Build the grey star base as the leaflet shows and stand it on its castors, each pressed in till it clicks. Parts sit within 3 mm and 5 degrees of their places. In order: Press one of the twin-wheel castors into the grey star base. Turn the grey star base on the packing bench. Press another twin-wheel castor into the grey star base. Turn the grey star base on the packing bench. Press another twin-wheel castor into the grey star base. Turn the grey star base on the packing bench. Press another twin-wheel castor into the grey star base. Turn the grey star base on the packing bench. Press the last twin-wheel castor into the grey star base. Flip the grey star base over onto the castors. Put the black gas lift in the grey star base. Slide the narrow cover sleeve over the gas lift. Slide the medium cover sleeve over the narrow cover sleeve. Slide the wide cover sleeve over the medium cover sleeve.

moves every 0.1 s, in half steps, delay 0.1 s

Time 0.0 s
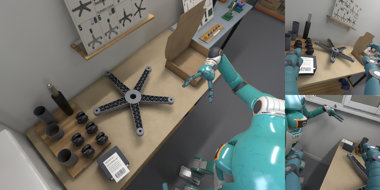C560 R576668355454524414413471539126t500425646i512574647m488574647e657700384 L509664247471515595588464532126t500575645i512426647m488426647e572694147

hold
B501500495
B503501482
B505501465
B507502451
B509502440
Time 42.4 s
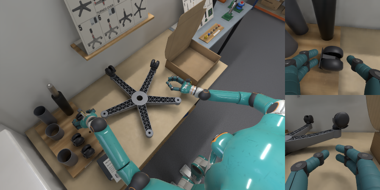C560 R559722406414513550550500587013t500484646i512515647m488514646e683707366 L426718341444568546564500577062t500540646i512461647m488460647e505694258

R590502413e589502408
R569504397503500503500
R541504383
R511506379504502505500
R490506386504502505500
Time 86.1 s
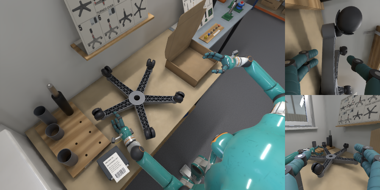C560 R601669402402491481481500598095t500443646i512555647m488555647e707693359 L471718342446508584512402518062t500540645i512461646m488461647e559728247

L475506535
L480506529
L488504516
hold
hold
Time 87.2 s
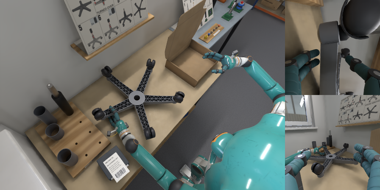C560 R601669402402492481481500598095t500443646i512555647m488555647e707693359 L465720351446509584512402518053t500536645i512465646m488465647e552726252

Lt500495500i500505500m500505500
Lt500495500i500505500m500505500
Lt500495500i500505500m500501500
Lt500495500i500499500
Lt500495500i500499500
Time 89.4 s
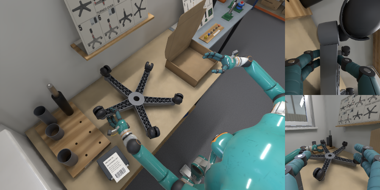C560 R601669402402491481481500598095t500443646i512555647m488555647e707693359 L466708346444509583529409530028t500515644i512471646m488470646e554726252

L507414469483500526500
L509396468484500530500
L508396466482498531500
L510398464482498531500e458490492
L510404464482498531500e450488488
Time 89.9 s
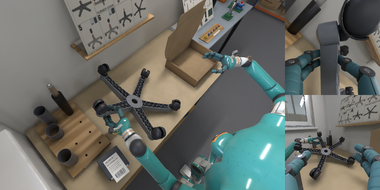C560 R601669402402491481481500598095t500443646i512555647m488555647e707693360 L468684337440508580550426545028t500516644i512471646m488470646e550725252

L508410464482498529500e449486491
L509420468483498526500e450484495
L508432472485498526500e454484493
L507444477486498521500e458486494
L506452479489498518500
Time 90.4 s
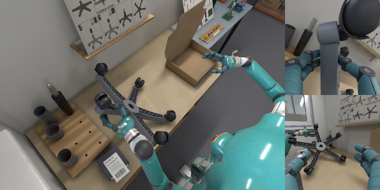C560 R601669402402492481481500598095t500443646i512555647m488555647e707693359 L471663328435506576563448558028t500516644i512471646m488470646e537721251

L503464484490498516500
L503474489493500511500
hold
hold
L500498500
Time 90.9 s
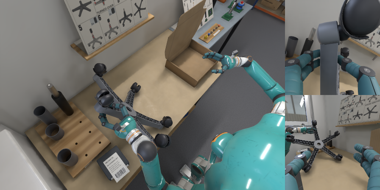C560 R601669402402492481481500598095t500443646i512555647m488555647e707693359 L471656325434505575566457562028t500516644i512471646m488470646e531718251

hold
Le495500491
Le476494470
Le455486449
Le448480441
Le448474441
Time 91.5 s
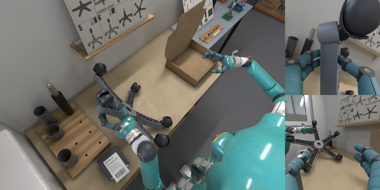C560 R601669402402492481481500598095t500443646i512555647m488555647e707693359 L471656325434505575566457562028t500516644i512471646m488470646e523715242

Le449470443
Le449464445
L499498498e452460446
Le453456450
L500498500499500503500e456452453
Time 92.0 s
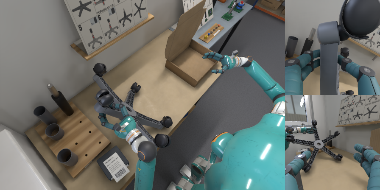C560 R601669402402492481481500598095t500443646i512555647m488555647e707693359 L471656325434505575566457562028t500516644i512471646m488470646e510706228

Le465456463
hold
L499498498
hold
hold
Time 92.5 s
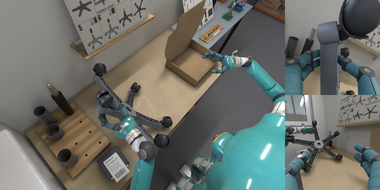C560 R601669402402492481481500598095t500443646i512555647m488555647e707693359 L471656325434505575566458562028t500516644i512471646m488470646e506700223

L501480489494500508500e494494502
L500462479488498516500e490488501
L491444463484496522500e476468484
L481442452481496525500e467448462
L476440449481494527500e468438451
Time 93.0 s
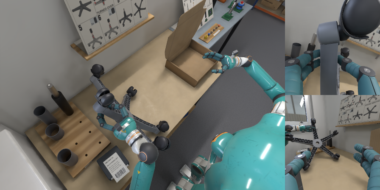C560 R601669402402491481481500598095t500443646i512555647m488555647e707693359 L471650321432505573569469566028t500516644i512471646m488470646e503697223

L478442455481494525500e471438454
L489446470479496525500e475440468
R502502499 L503452489477498528500e476444484
L523458512477498528500e474448512
L542466533477498526500e471454541
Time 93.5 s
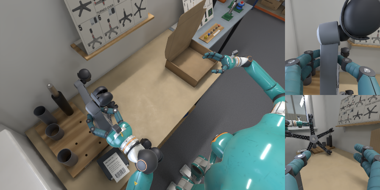C560 R601669402402492481481500598095t500443646i512555647m488555647e707693359 L467636311429502570570500571028t500516644i512471646m488470646e496681213

L560476553477498526500e471462570
L572482564481500525500e478470591
L578488568481500520500e486476603
L580492569483500520500e494480609
L580498569485502519500e504482608
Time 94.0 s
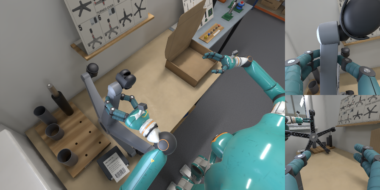C560 R601669402402492481481500598095t500443646i512555647m488555647e707693359 L483631325427499569565530569028t500516644i512471646m488470646e490672233

L578502568484502517500e512484605
L576504571484500515500e520484605
L574508576486500517500e527482601
L569512579486502517500e531484593
L561516582484502515500e535486585
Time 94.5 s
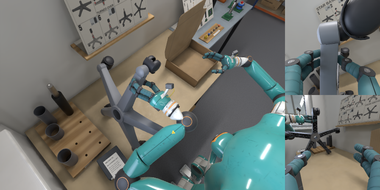C560 R601669402402492481481500598095t500443646i512555647m488555647e707693359 L505633347428497569558552563028t500516644i512471646m488471646e496667267

L554520586484500517500e539486578
L550524587484502517500e542488567
L544530589484502517500e541490558
L538534589483502518500e540490555
L531542587481502519500e540494548
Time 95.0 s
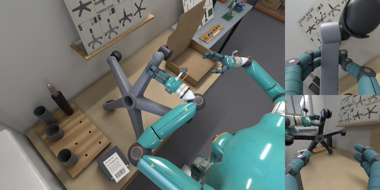C560 R601669402402492481481500598095t500443646i512555647m488555647e707693359 L518640369428495569548568555028t500517645i512472646m488472645e505664283

L529546585481504519500i500526491m500527492e541498544
L526552584481504519500e545498543
L527554582481502520500e548500542
L528556577483502520500t500464480i500523492m500524493e554504540
L531558572483504520500e555508535
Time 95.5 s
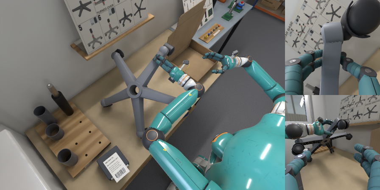C560 R601669402402492481481500598095t500443646i512555647m488555647e707693359 L527654393429494570533585541028t500519645i512475646m488473645e519663297

L529568560481504520500e553514530
L526580544479504521500e548520521
L511592522478502524500e531528507
L494600502478502524500e513536494
L479602486477502522500e495540485
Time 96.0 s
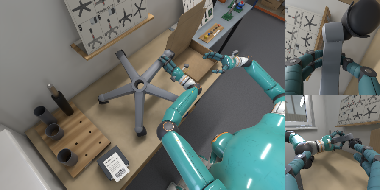C560 R601669402402491482481500598095t500443646i512555647m488555647e707693359 L536675407431491572512597523028t500519645i512475646m488474645e534668304

L475598479479502519500e490538482
L473594479481500519500e495536483
L476588482482502516500t500463478e500534485
L483578486485502513500e507532489
L489566491488500510500e517530495
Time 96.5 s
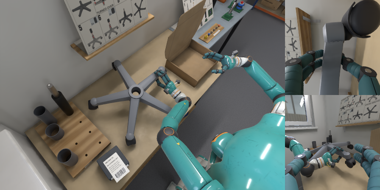C560 R601669402402492481481500598095t500443646i512555647m488555647e707693359 L531702403433491574490599503028t500520646i512476645m488474645e535679300

L494556495490500507500e520526498
L498498501500500500500i500523491m500525491
L498496501500500500500
R500498500
hold
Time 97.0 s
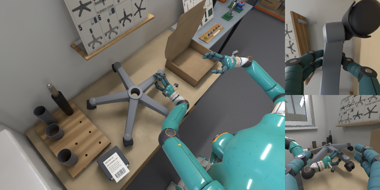C560 R601669402402492481481500598095t500443646i512555647m488555647e707693359 L531706403434490574485599500028t500520646i512476645m488474645e537680300

L497494499
L500498500500500500500
L499502503497500499500
L499506503497502497500
L497508503494502495500
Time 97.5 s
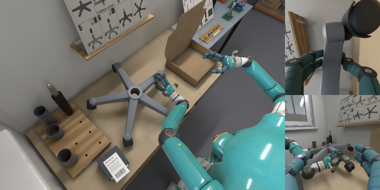C560 R601669402402492481481500598095t500443646i512555647m488555647e707693359 L530707403434492574486599498028t500520646i512476645m488474645e537681300

L495514506494500495500
L492514507494498495500
L493514504492500494500
L495514504492500494500
L495512504494500495500
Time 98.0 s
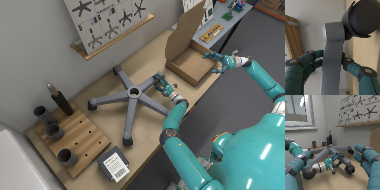C560 R601669402402492481481500598095t500443646i512555647m488555647e707693359 L530712405434501575490599490028t500520646i512476645m488475645e538682300

L496508501495500497500
L496502499
L496498499499500498500
hold
hold
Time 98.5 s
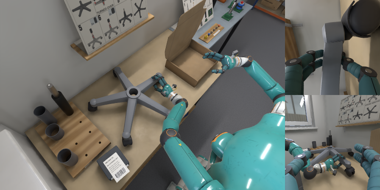C560 R601669402402492481481500598095t500443646i512555647m488555647e707693359 L529715406434504575492599487028t500520646i512476645m488474645e539682300

hold
L500500500t500476489i500515496m500515496
L500498500t500496499i500503500m500503500
Lt500501500i500499500m500499500
L500494500t500501500i500497500m500497500
L500494500t500501499i500495500m500495500
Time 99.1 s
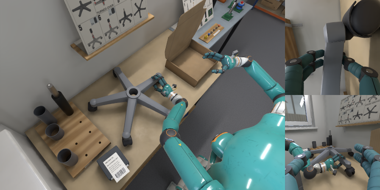C560 R601669402402492481481500598095t500443646i512555647m488555647e707693359 L529715406434504575492599487033t500525647i512476645m488474645e538682300

L501494497t500504499i500493501m500493501
L514494483t500515498i500485501m500485501
L525492467t500523498i500480501m500480501e479496492
L527476458503498495500t500521497i500485500m500485500e468490491
L518454457506496492500t500508500i500493500m500494500e461484489
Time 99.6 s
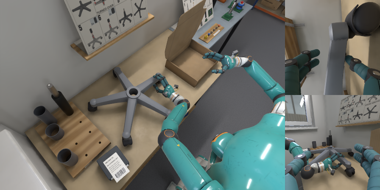C560 R601669402402491481481500598095t500443646i512555647m488555647e707693359 L533712401434504575493599488071t500545645i512458647m488456647e533680299

L500436460508494487500t500499501e456478486
L486418467512492484500t500496501m500501500e453470485
L480412470514492483500e456468486
L480414470514492483500e462470487
L477414472516490478500e469474487
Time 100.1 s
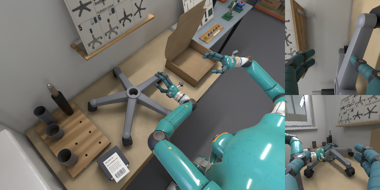C560 R601669402402492481481500598095t500443646i512555647m488555647e707693359 L532694391431507572506600496077t500548645i512454647m488453646e523674295

L473418475519488473500e473478487
L473428479522486470500e481486491
L472436484524486470500e487490493
L477450488521488473500
L482464491515492481500
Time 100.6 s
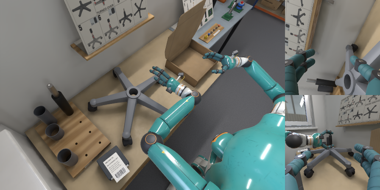C560 R601669402402491481481500598095t500443646i512555647m488555647e707693359 L524673385426513566530594516076t500548645i512454647m488453646e516669292

L490482495509496489500
L496494499503498497500
hold
hold
B500500499
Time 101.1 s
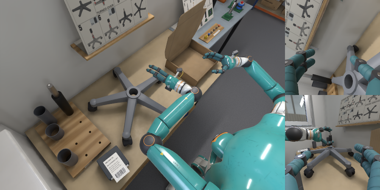C560 R601669402402492481481500598095t500443646i512555647m488555647e707693359 L522668384424515564539589524076t500548645i512454647m488453646e516669292

B502503489
B505507472
B508512455
L497500499 B510514446
B510514447
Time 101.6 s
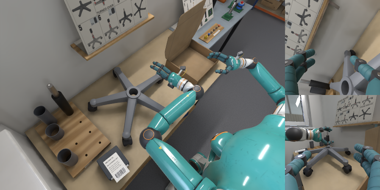C560 R609669402401491489489500599095t500443646i512555647m488555647e711693351 L528668390430515569540589521076t500548645i512454647m488453646e515669299

B509512455
B506507471
hold
hold
hold
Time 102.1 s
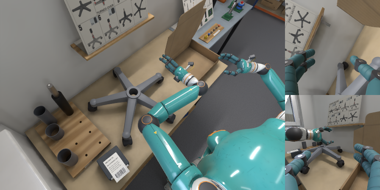C560 R621669401400492503503500600095t500443646i512555647m488555647e715693337 L539668401440515578543589516076t500548645i512454647m488453646e514669313

hold
hold
hold
hold
R478500496500494500500 L479500492504496492500
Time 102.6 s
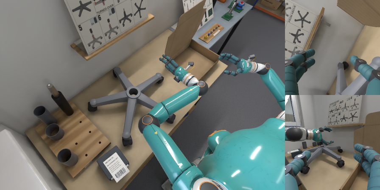C560 R621669402400492503503500600095t500443646i512555647m488555647e715693338 L540668400440515578543589516076t500548645i512454647m488453646e514669312

R456500493500488500500 L452500481508492485500
R443500491500486500500 L425504469511488482500e453516464
R438498490500484500500 L408508459512486479500e443518451
R436498490500484500500 L399508452513486475500e437524440
R438500490500484500500 L396508448515486474500e437524432
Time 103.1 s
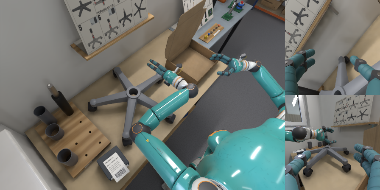C560 R608668399401491490490500600095t500443646i512555647m488555647e710693346 L522669393435518574554579528076t500548645i512454647m488453646e505672305

R449500491500486500500 L392512448514486477500e440522427
R462498493500490500500 L392508448514486477500e445518425
R480500496 L393510445513486475500e451516423
L393508445514484477500e457512421
R500500500 L394508447514484477500e463508421
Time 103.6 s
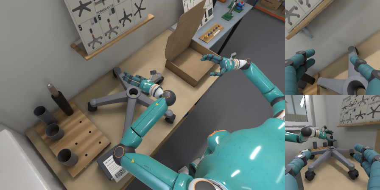C560 R597668397402491481481501598095t500443646i512555647m488555647e703694355 L492672378431525568566560545076t500548645i512454647m488453646e489678284

L394510447513486475500e467504420
L392512448513486475500e469502420
L392510448514486477500e474500424
L393510445514486477500e479498427
L394508447516486476500e485494431
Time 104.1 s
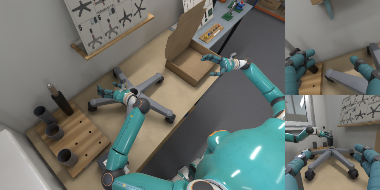C560 R597669397402491481481501598095t500443646i512555647m488555647e703694355 L462675363429533562570537561076t500548645i512454647m488453646e480679262

L396510448514486477500e487492439
L399512450512486477500e492490446
L405516456512486477500e495494458
L411514463512488479500e496494468
L419524469509490482500e499498475
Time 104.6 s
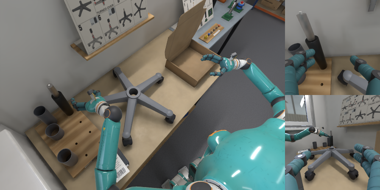C560 R597669397402491481481501598095t500443646i512555647m488555647e703694354 L431679349430543557567511574076t500548645i512454647m488454646e476677244

L427520473510490486500e499498484
L441518479507492489500
L460516487503494491500
L479506494
hold
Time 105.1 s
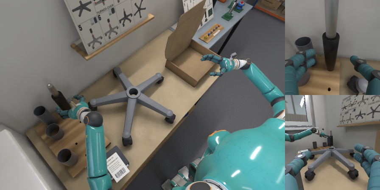C560 R597668397402491481481501598095t500443646i512555647m488555647e703694354 L418683344431546555563500578076t500548645i512454647m488454646e476676242

hold
L502500499
L499502503t500497500i500504500m500505500
L483506512t500496500i500505500
L465512523i500505500m500505500
L457514530t500495500i500505500m500505500
L458514532t500495500i500505500m500505500
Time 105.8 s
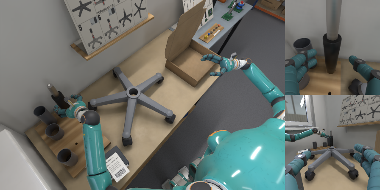C560 R597668397402491481481500598095t500443646i512555647m488555647e703694355 L412685348431546555563500578068t500544645i512459647m488458646e477677248

L462512526503500501500t500495500i500505500m500505500
L469510522t500495500i500505500m500505500
L483506514t500495500i500505500m500505500
Lt500495500i500505500m500505500
Lt500495500i500505500m500505500
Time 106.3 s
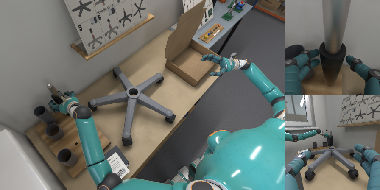C560 R597668397402491481481500598095t500443646i512555647m488555647e703694355 L404687354431546556563500578055t500537645i512465647m488465646e477677255

Lt500495500i500505500m500505500
Lt500495500i500501500m500505500
Lt500500501i500501500m500501500
Lt500487497i500511497m500510498
Lt500473490i500523493m500521494
L500496500t500463483i500530489m500529490
L500478500t500465484i500529490e493482498
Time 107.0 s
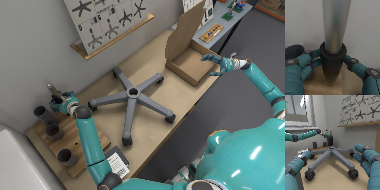C560 R597668397402491481481500598095t500443646i512555647m488555647e703694355 L404687354431545556563500578043t500530645i512470646m488470646e477677255

L500454500t500465484i500531490m500530490
L503424501501502502500
L513410500
L524404503503504501500
L538404507502506499500
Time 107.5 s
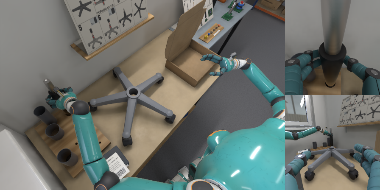C560 R597668397402491481481500598095t500443646i512555647m488555647e703694355 L405675354431546556563500578042t500529645i512470646m488470646e475670256

L558416511500508500500e492468502
L578426516501510502500e494474500
L596446518500512500500e498486501
L605458520500512500500e500494506
L612468524500514500500e501498510
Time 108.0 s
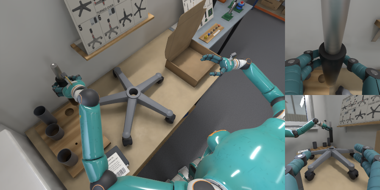C560 R597668397402491481481500598095t500443646i512555647m488555647e703694355 L423655357436546562569500572042t500529645i512470647m488470646e474663256

L617474525500516500500e503500516
L617472525500516500500e505498524
L616476523500514500500e506498532
L617476525500514500500e507498537
L617476525500516500500e512496545
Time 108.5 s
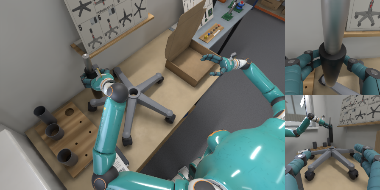C560 R597669397402491481481501598095t500443646i512555647m488555647e703694355 L455648364445546570579500562042t500529645i512470647m488470646e475663262

L617472525502516499500e513492550
L614480523499514498500e517492553
L601492521500512500500e517496549
L583500516500508500500e516500539
L560518511500504500500e515512527
